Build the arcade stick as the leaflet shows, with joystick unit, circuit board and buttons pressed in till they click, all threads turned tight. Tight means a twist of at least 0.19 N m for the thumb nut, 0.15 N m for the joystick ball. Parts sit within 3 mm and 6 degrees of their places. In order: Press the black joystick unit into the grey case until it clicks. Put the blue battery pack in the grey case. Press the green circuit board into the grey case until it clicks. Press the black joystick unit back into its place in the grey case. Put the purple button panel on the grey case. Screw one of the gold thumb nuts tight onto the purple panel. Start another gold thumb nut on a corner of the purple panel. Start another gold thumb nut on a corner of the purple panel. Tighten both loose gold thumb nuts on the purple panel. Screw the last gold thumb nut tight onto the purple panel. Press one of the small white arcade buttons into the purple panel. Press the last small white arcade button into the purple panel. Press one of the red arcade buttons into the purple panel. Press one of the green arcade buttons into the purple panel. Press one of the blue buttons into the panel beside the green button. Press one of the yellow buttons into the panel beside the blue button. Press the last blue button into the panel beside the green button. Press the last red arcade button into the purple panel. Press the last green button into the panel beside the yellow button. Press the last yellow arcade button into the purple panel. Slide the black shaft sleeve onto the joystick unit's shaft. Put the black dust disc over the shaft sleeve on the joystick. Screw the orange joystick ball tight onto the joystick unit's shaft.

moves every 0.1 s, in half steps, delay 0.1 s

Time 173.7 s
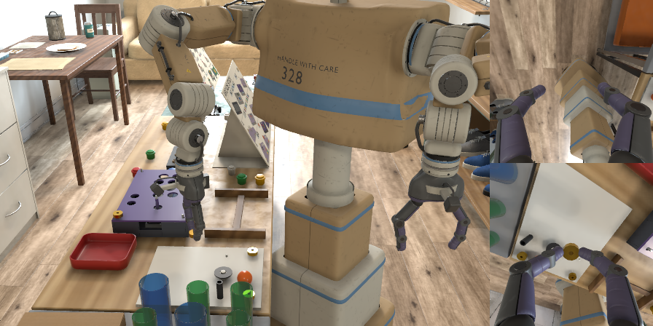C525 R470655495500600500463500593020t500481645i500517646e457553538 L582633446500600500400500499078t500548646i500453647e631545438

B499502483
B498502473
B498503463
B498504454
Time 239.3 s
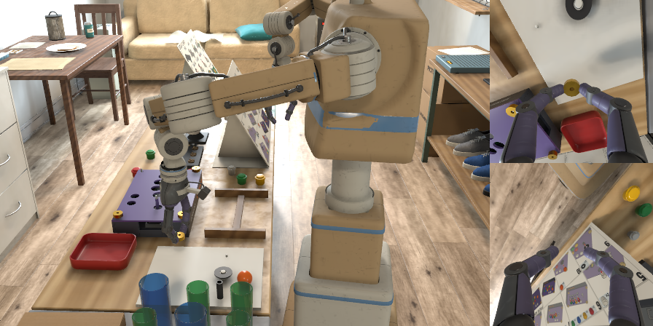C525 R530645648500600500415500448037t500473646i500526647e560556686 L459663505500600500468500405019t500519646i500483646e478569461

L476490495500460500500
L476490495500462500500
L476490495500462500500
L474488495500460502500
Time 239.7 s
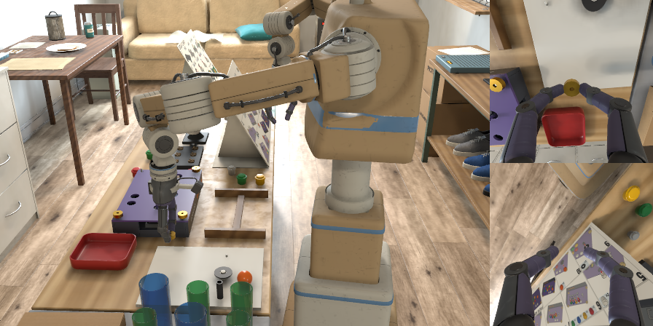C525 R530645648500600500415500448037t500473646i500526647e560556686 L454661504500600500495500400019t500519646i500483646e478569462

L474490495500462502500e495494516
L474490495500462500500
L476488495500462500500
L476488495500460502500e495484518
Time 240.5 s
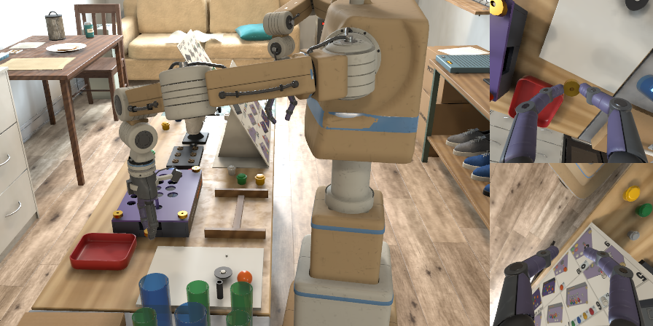C525 R530645648500600500415500448037t500473646i500526647e560556686 L443658502500600500547500412019t500519646i500483646e476566467

L476490493500462502500
L476490495502460500500e497494526
L476490495502460500500e496492528
L474488495500462502500
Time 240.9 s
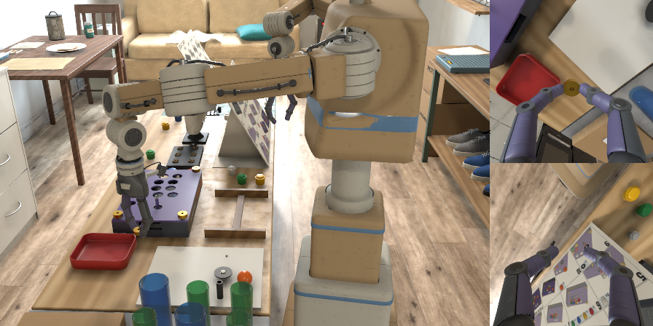C525 R530645648500600500415500448037t500473646i500526647e560556686 L437657501500600500570500428019t500519646i500483646e476565471

L482490495500470502500
hold
hold
L504498496500500500500
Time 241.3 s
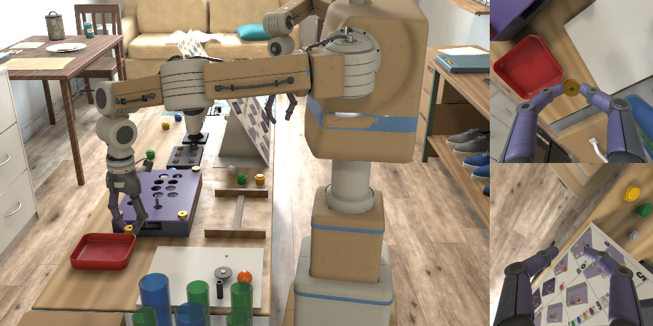C525 R530645648500600500415500448037t500473646i500526647e560556686 L433655501500600500583500444019t500519646i500483646e476565474

hold
hold
B501498499
B504491497
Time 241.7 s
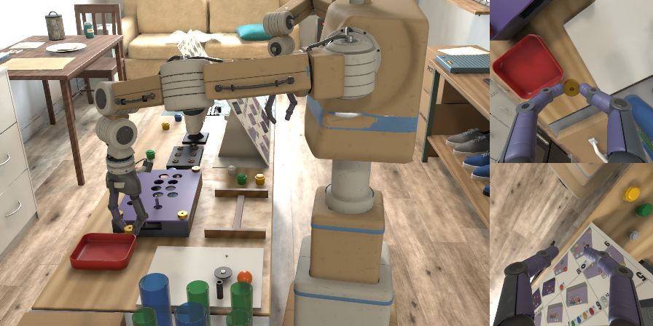C525 R530645648500600500415500448037t500473646i500526647e560556686 L433655501500600500583500444019t500519646i500483646e476565475

B508480494
B512470491
B516460489
B519451487
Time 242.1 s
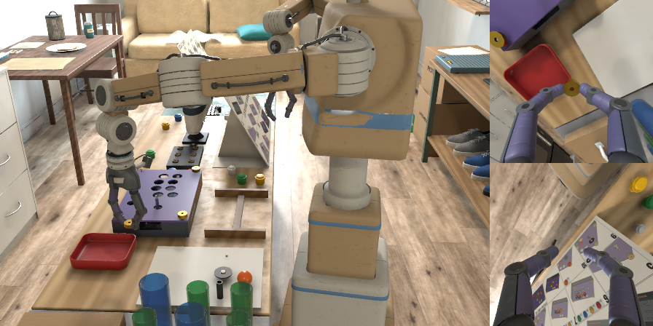C525 R530645656500600500414500449037t500473646i500526647e561556694 L431656510500600501582501443019t500519646i500483646e473565484

B522444484
L504496502 B523441483
B525437482
B526434482
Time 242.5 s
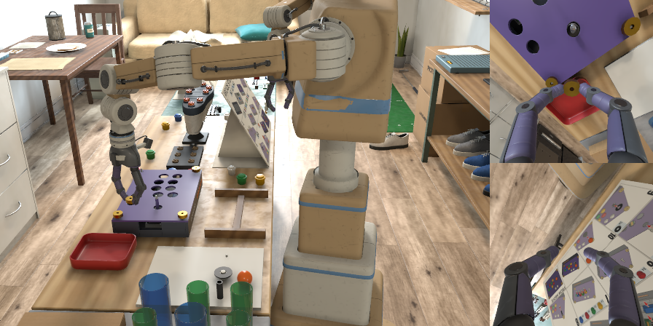C525 R531646681500600500412500453037t500473646i500526647e564556717 L426656540500600500580500439019t500519646i500483646e467565511

B525435482
B524438482
B522444484
B519450486
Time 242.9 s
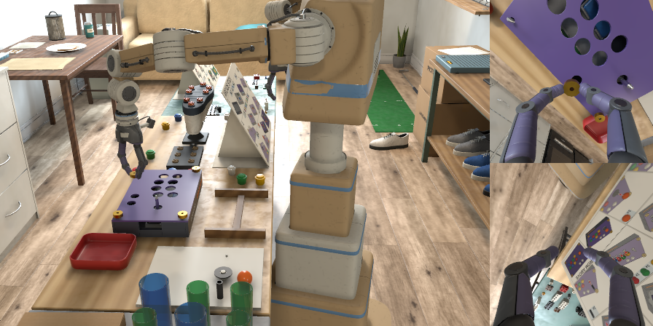C525 R535646716500600500409500458037t500473646i500526647e570556752 L421655581500600500576500435019t500519646i500483646e460565552

B517457488
B513468490
B509477493
B504488497
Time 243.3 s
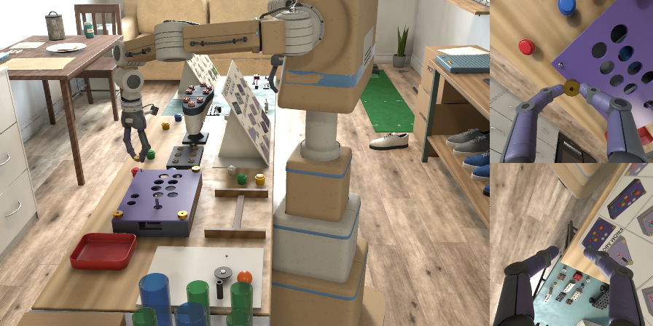C525 R537646733500600500408500461037t500473646i500526647e572556765 L420655601500600500574500433019t500519646i500483646e458565568

hold
hold
Lt500486494
hold
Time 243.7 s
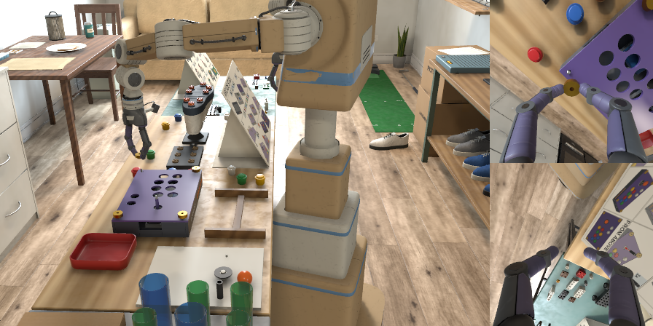C525 R538645735500600500408500461037t500473646i500526647e573556768 L420656604500600500574500432019t500519646i500483646e458565572

hold
hold
hold
L504496498
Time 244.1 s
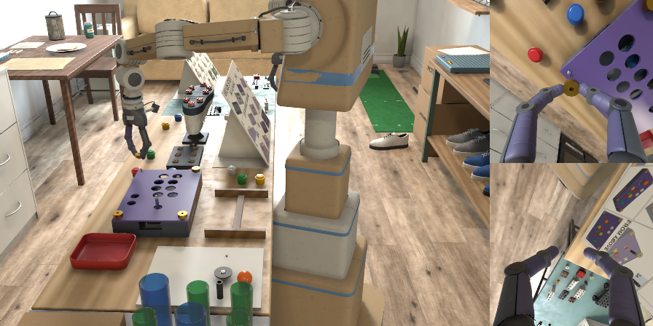C525 R538646736500600500408500461037t500473646i500526647e574556768 L420656605500600500573500432019t500518646i500483647e458565572

L506494506
L505490512
L506492508
hold
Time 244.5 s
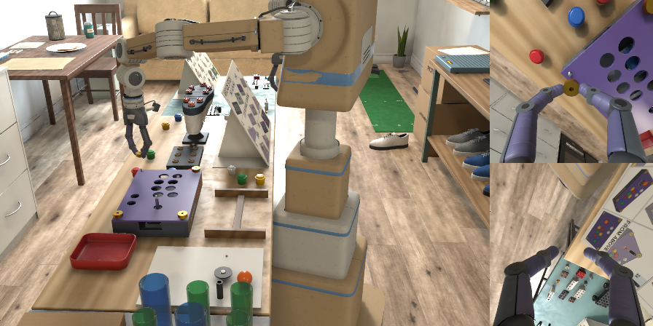C525 R538645735500600500408500461037t500473646i500526647e573556768 L420655606500600500573500432019t500518646i500483647e458564573

L504498498
hold
L502502496
L500522496502500500500
L498542496
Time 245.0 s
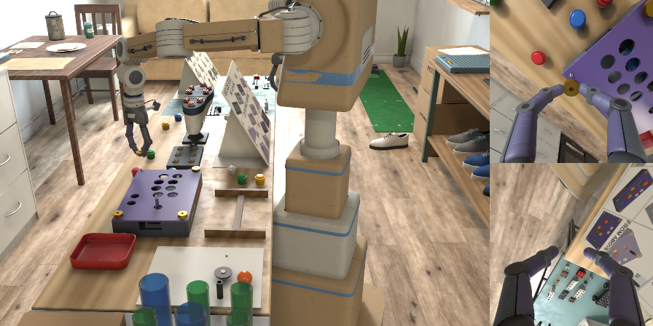C525 R538645735500600500408500461037t500473646i500526647e573556768 L420655607500600500574500432019t500518646i500483647e458566574

L498544496502500500500
L502536496
L504522496
L502512498
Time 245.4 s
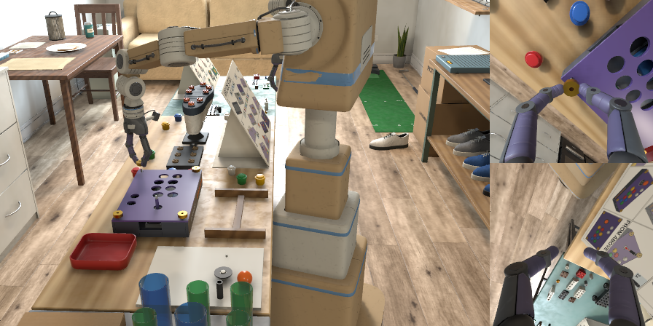C525 R538645736500600500408500461037t500473646i500526647e573556768 L419664607500600501574501432019t500518646i500483647e459570577

L502508498
L504506498
L504502496
hold
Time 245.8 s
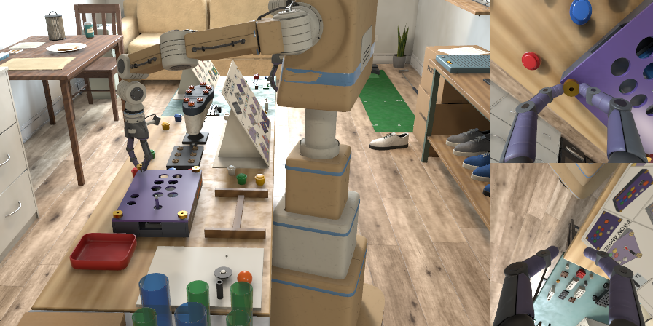C525 R538645736500600500408500461037t500473646i500526647e573556768 L419666607500600501574501432019t500518646i500483647e460572578

hold
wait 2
L504496496
hold
hold
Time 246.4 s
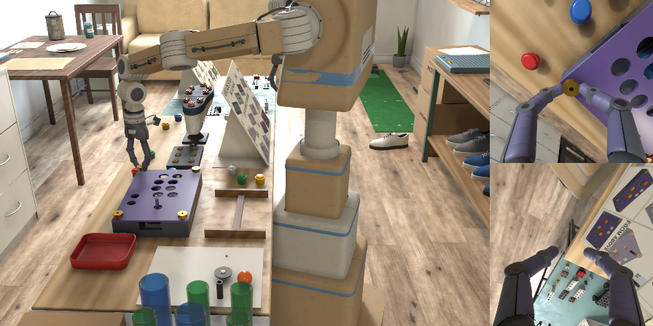C525 R538645736500600500408500461037t500473646i500526647e573556768 L419667607500600501574501432019t500518646i500483647e460572578

L504498496
L504500498
L504502498498500500500
L504504498498508500500
L504502498500544500500
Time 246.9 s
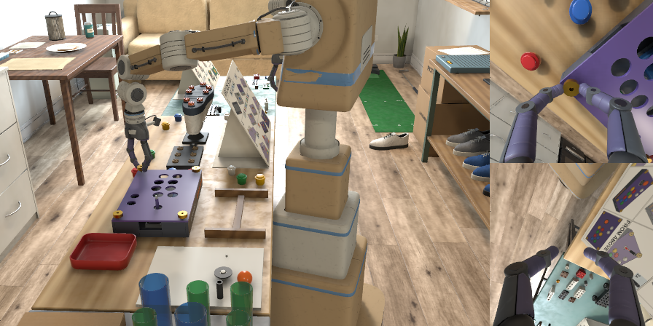C525 R538645735500600500408500461037t500473646i500526647e573556768 L420667607500600501574501432019t500518646i500483647e460573578

L504498498500584502500
L504498498500608502500
L504498498500610500500
L504498498500610500500
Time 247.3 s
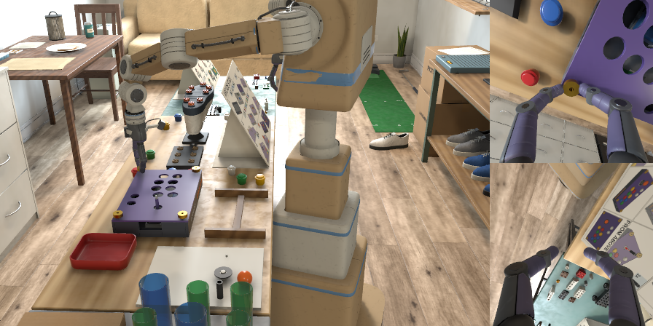C525 R538645735500600500408500461037t500473646i500526647e573556768 L419668607499600501532501405019t500518646i500483647e460571578

L506498498500608500500
L506498498498612500500e503502510
L506498498498610500500
L506498498500610500500e502508508
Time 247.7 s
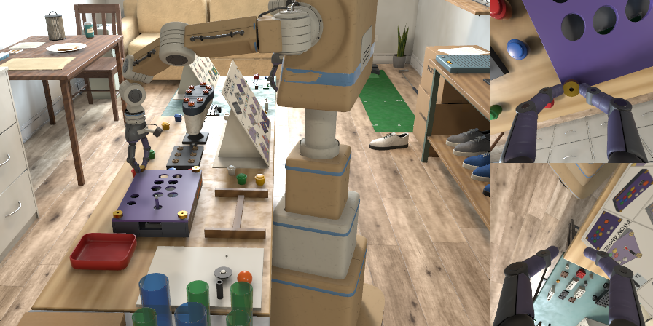C525 R538645735500600500408500461037t500473646i500526647e573556768 L420668607500600500454500411019t500518646i500483647e459569579

L506498498500610500500
L506498496500610500500e504506504
L506498496500612502500e500508500
L506498496500612502500
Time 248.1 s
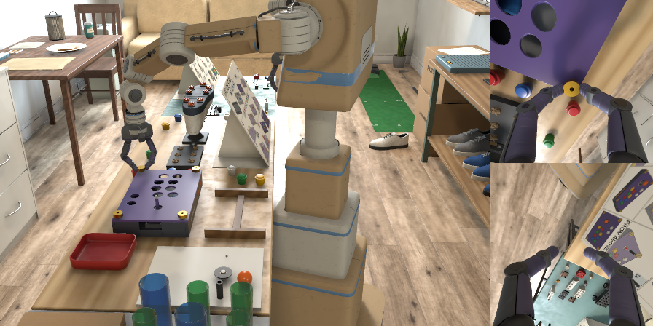C525 R538645735500600500408500461037t500473646i500526647e573556768 L420668607500600500405500470019t500518646i500483646e459569579

L506498496500610500500e502502504
L506498496500610500500e500506506
L506498496500610500500
L506498496500608500500e502504506
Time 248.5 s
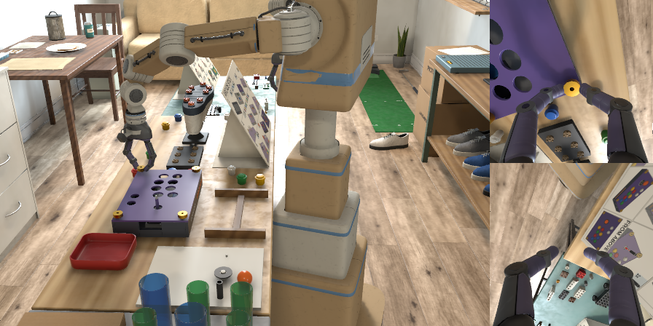C525 R538645735500600500408500461037t500473646i500526647e574556768 L420668607500600500412500548019t500519646i500483646e459569578

L506498496500610500500e502508506
L504498496500612502500e500508502
L504498496500610502500
L504498496500608500500e504504504
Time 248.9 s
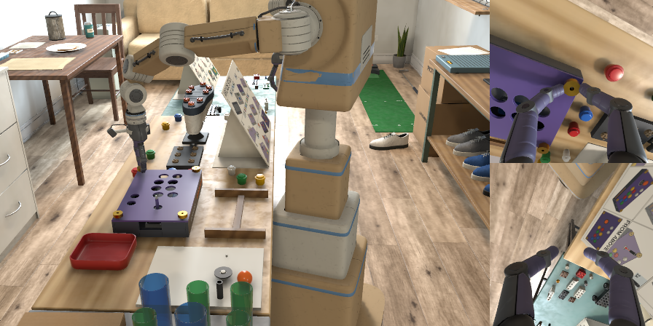C525 R538645735500600500408500461037t500473646i500526647e574556768 L420668607499600500483500599019t500518646i500483646e459568578

L504498496500608500500
L502498496500610500500
L504498496500604500500
L504498496500566500500
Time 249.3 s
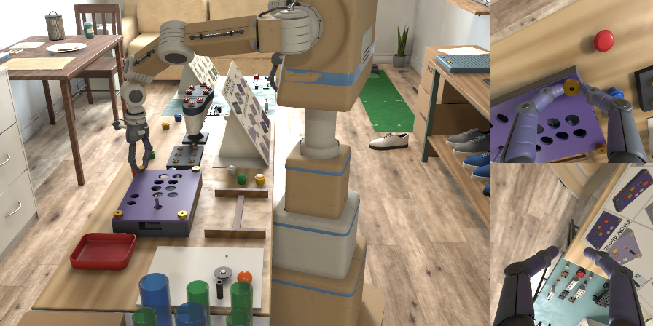C525 R538645735500600500408500461037t500473646i500526647e574556768 L420668607500600500549500587019t500518645i500483646e459567578

L504498496500526500500
hold
hold
Lt500491497i500515494
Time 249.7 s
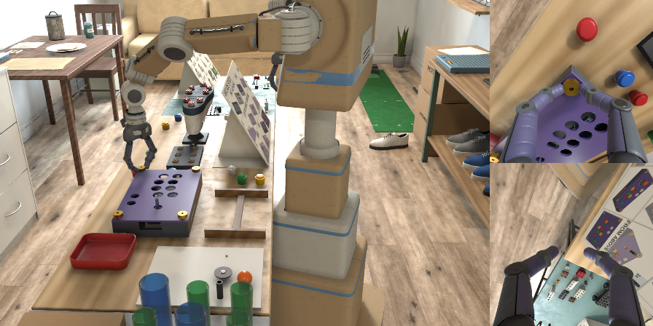C525 R538645736500600500408500461037t500473646i500526647e574556768 L420668606500600500573500568020t500518646i500482647e459565579

Lt500497499i500505498
Lt500501500i500499500
Lt500503500i500497500
Lt500505500i500496500
Lt500506500i500494500
Lt500504500
Li500498500
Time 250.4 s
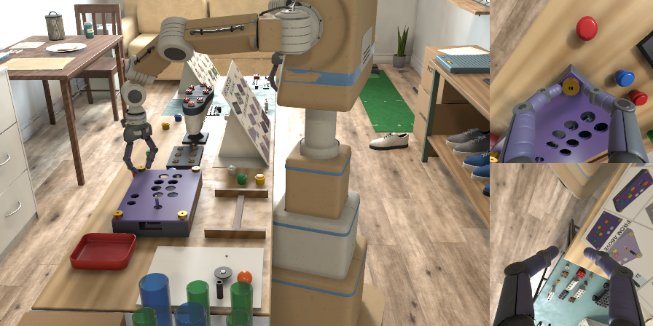C525 R538645735500600500408500461037t500473646i500526647e573556768 L420668606500600500573500569029t500523646i500478647e459565579

hold
L502496500
L500494500500492500500
L500494500500454500500
L502496498502414500500
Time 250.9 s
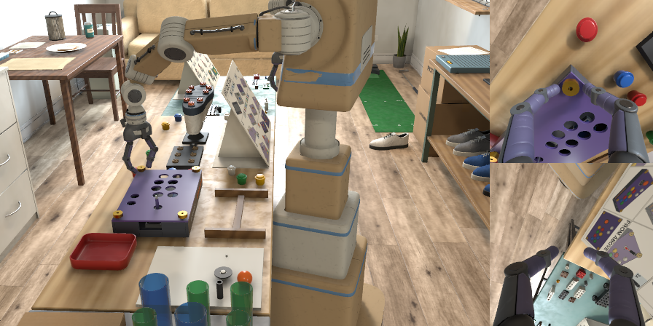C525 R538645736500600500408500461037t500473646i500526647e573556768 L420668607500600500571500570033t500525646i500475647e459566579

L504498496502392500500
L504498496500386500500
L502498496500384500500
L504498498500386500500
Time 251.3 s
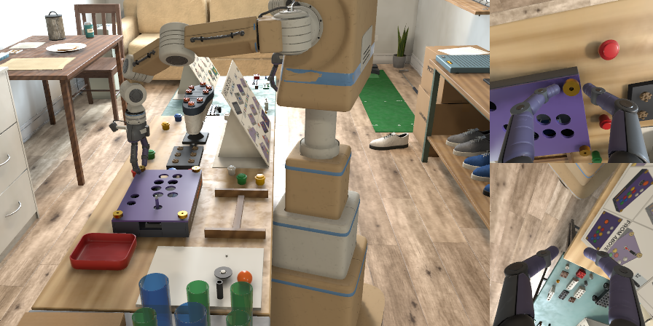C525 R538645735500600500408500461037t500473646i500526647e573556768 L420667607500600500509500600033t500525646i500475647e459569578

L504498496500386498500
L504496496500386500500
L504498498500386500500
L502496498500386500500
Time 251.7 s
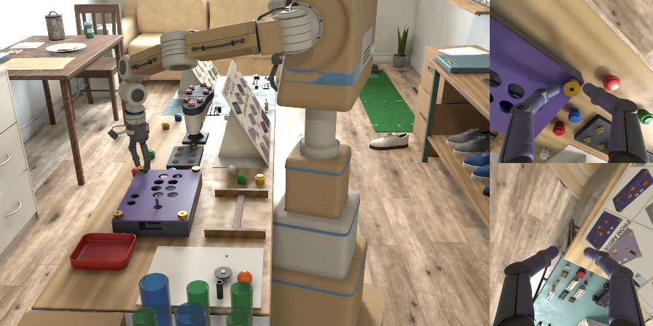C525 R538645736500600500408500461037t500473646i500526647e573556768 L420667607500600500433500575033t500525646i500475647e460573578

L504498496502388500500
L504498496502386500500
L506498496500388498500
L504496496500386498500
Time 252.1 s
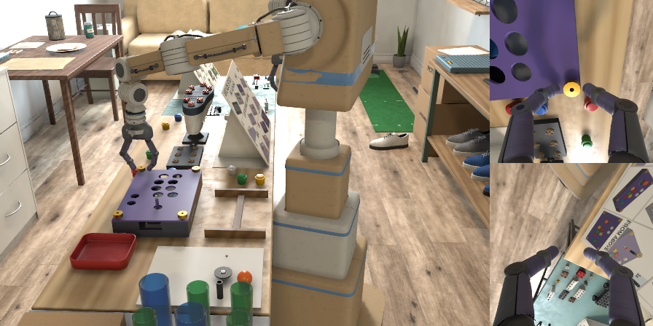C525 R538645736500600500408500461037t500473646i500526647e573556768 L420668607499600501400499502033t500525646i500475647e461576578

L504496498500388500500
L504496496500388500500
L506498496500388500500
L506498496500386500500
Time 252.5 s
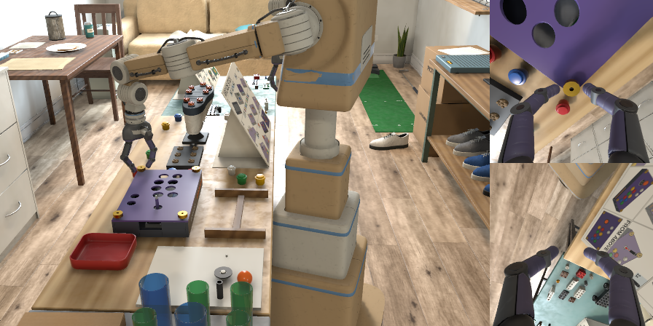C525 R538645736500600500408500461037t500473646i500526647e573556768 L420667607500600500438500422033t500525646i500475647e462579580

L506498496500386500500
L504496496502388500500
L504496498502388500500
L504496496500388500500
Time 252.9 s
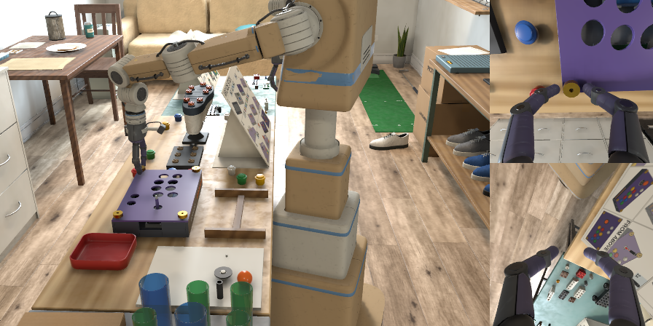C525 R538645736500600500408500461037t500473646i500526647e573556768 L420667607500600500515500401033t500525646i500475647e462580580

L506498496500386500500
L506496496502386500500
L504496496502386500500
L504498496502386500500
